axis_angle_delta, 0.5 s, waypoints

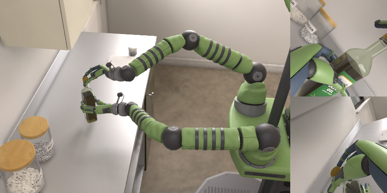R 935 -45 284, 84 27 -47, 31 -95 0, 33, tips 16 6 146, 15 75 144, 7 34 79. L 935 -62 131, 77 -62 -14, -63 -78 0, 65, tips 14 -4 147, 23 -84 145, 6 -85 146. Camera 438 1355 1400, 10 -76 -64, -99 -13 0

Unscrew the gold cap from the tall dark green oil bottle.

right position: 0.2 0.0 -0.1; rotation: 0.01 0.01 -1.00 16.0; gripper: 3.2; thumb: -0.1 0.0 0.0; index: 0.0 0.0 0.0; middle: 0.0 0.0 0.1
left position: -0.1 0.0 -0.1; rotation: -0.95 -0.26 0.15 0.1; gripper: 4.9; thumb: 0.2 -3.7 0.1; index: -0.3 3.5 -0.9; middle: 0.0 1.7 -0.4
